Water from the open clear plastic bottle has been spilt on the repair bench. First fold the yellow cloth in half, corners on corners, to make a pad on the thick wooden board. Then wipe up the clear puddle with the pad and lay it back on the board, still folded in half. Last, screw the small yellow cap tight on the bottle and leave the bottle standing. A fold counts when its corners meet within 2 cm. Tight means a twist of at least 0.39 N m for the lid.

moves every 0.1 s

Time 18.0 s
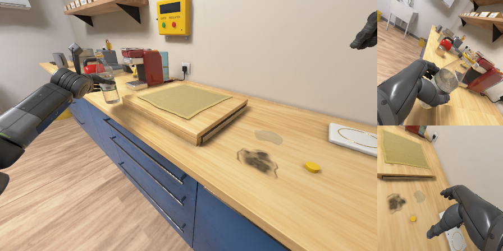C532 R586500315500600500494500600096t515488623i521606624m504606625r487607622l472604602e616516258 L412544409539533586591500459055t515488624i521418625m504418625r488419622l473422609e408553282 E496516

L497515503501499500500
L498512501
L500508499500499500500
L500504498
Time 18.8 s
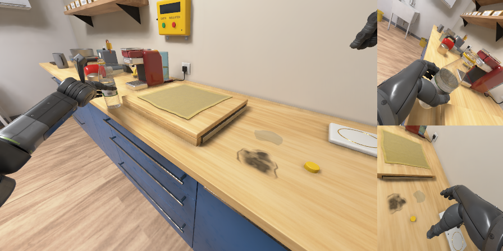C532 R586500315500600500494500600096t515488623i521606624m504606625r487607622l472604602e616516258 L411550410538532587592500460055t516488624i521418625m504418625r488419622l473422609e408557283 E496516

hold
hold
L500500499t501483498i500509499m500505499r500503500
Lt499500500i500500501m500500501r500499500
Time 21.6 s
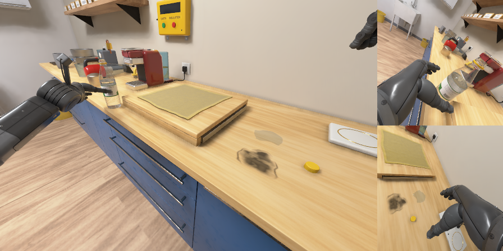C532 R586500315500600500494500600096t515488623i521606624m504606625r487607622l472604602e616516258 L406549398538533587592500460096t515513623i521396625m504394626r488394622l472395602e396560275 E496516

L498485462496502502500
L505481463494503503500
L509480465493504503500
L508483472494503502500
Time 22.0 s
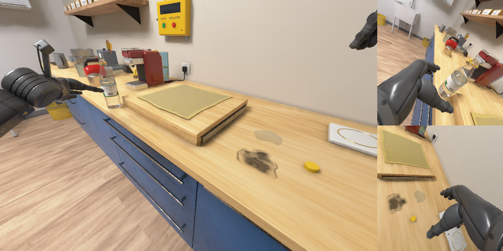C532 R586500315500600500494500600096t515488623i521606624m504606625r487607622l472604602e616516258 L408543384539541582590500457096t515513623i521396625m504394626r488394622l472395602e387557267 E496516

L506488481496502502500
L503494491
L501497496499501500500
hold
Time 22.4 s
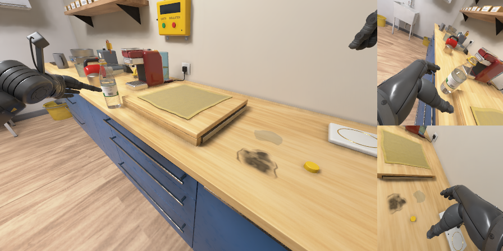C532 R586500315500600500494500600096t515488623i521606624m504606625r487607622l472604602e616516258 L409541380540544580589500455096t515513623i521396625m504394626r488394622l472395602e385556265 E496516

hold
hold
hold
hold
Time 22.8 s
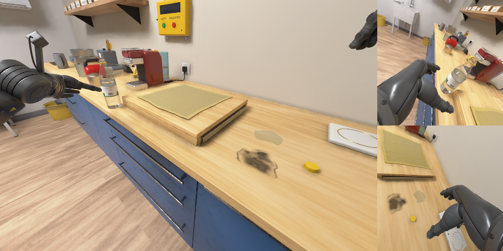C532 R586500315500600500494500600096t515488623i521606624m504606625r487607622l472604602e616516258 L409541380540544580589500455096t515513623i521396625m504394626r488394622l472395602e385555265 E496516

hold
hold
hold
hold
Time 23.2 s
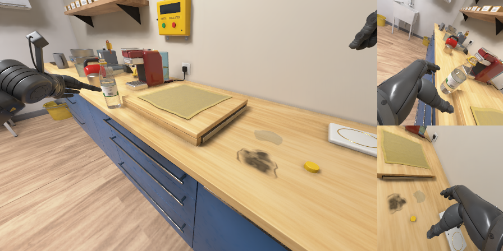C532 R586500315500600500494500600096t515488623i521606624m504606625r487607622l472604602e616516258 L409541380540544580589500455096t515513623i521396625m504394626r488394622l472395602e385555265 E496516

hold
hold
hold
hold
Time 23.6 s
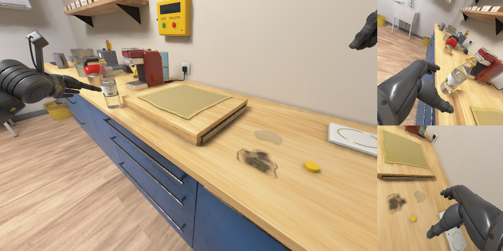C532 R586500315500600500494500600096t515488623i521606624m504606625r487607622l472604602e616516258 L409541380540544580589500455096t515513623i521396625m504394626r488394622l472395602e385555265 E496516

hold
hold
hold
hold
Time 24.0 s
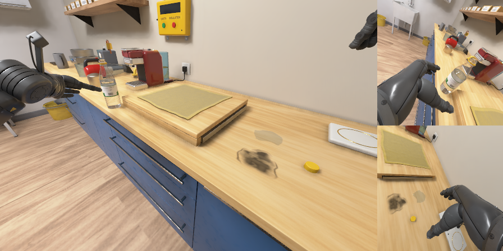C532 R586500315500600500494500600096t515488623i521606624m504606625r487607622l472604602e616516258 L409541380540544580589500455096t515513623i521396625m504394626r488394622l472395602e385555265 E496516

hold
hold
hold
hold
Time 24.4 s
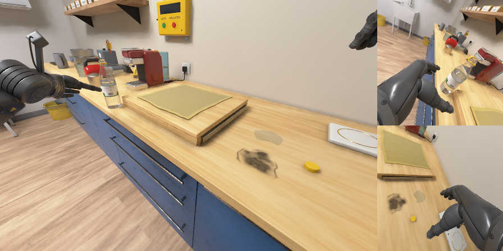C532 R586500315500600500494500600096t515488623i521606624m504606625r487607622l472604602e616516258 L409541380540544580589500455096t515513623i521396625m504394626r488394622l472395602e385555265 E496516

hold
hold
hold
hold
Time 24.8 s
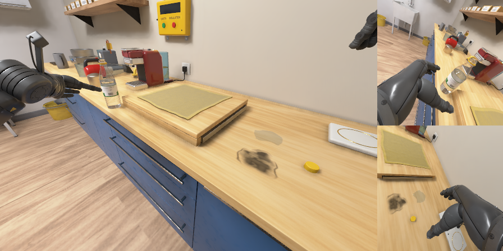C532 R586500315500600500494500600096t515488623i521606624m504606625r487607622l472604602e616516258 L409541380540544580589500455096t515513623i521396625m504394626r488394622l472395602e385555265 E496516

hold
hold
hold
hold
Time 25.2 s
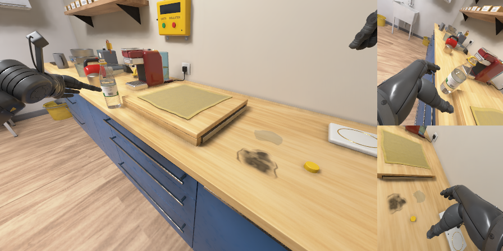C532 R586500315500600500494500600096t515488623i521606624m504606625r487607622l472604602e616516258 L409541380540544580589500455096t515513623i521396625m504394626r488394622l472395602e385555265 E496516

hold
hold
hold
hold
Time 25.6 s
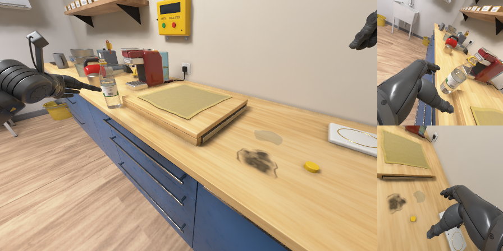C532 R586500315500600500494500600096t515488623i521606624m504606625r487607622l472604602e616516258 L409541380540544580589500455096t515513623i521396625m504394626r488394622l472395602e385555265 E496516

hold
hold
hold
hold
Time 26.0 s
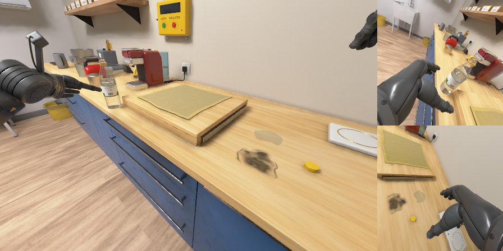C532 R586500315500600500494500600096t515488623i521606624m504606625r487607622l472604602e616516258 L409541380540544580589500455096t515513623i521396625m504394626r488394622l472395602e385555265 E496516

hold
hold
hold
hold
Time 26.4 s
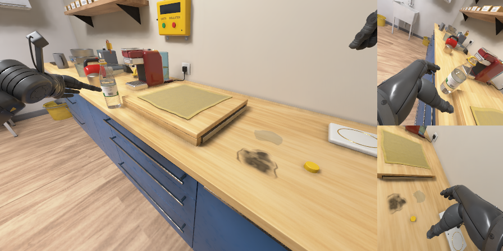C532 R586500315500600500494500600096t515488623i521606624m504606625r487607622l472604602e616516258 L409541380540544580589500455096t515513623i521396625m504394626r488394622l472395602e385555265 E496516

hold
hold
hold
hold
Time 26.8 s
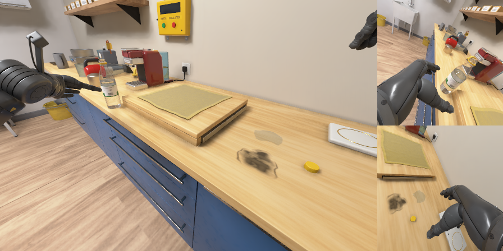C532 R586500315500600500494500600096t515488623i521606624m504606625r487607622l472604602e616516258 L409541380540544580589500455096t515513623i521396625m504394626r488394622l472395602e385555265 E496516

hold
hold
hold
hold
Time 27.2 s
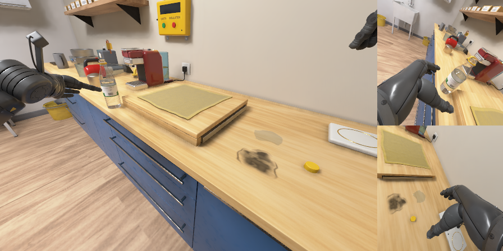C532 R586500315500600500494500600096t515488623i521606624m504606625r487607622l472604602e616516258 L409541380540544580589500455096t515513623i521396625m504394626r488394622l472395602e385555265 E496516

hold
hold
hold
hold
